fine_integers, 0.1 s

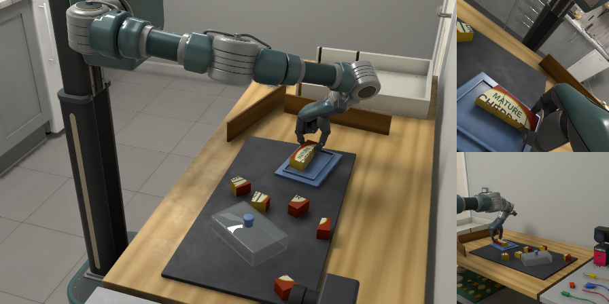R 555 10 43, -1 1 -100, -99 14 1, 14, tips 15 26 124, 15 66 126, 6 45 63, -10 43 56, -22 41 51. Base. Camera 756 -1197 758, -28 80 -52, 94 33 0
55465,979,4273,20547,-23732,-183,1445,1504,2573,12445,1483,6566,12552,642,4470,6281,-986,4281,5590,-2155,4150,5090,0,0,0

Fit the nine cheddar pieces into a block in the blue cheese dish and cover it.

55491,972,4216,20549,-23732,-180,41,1604,2573,12445,1482,6466,12552,641,4481,6287,-998,4309,5571,-2084,4071,5144,-1,2,-2
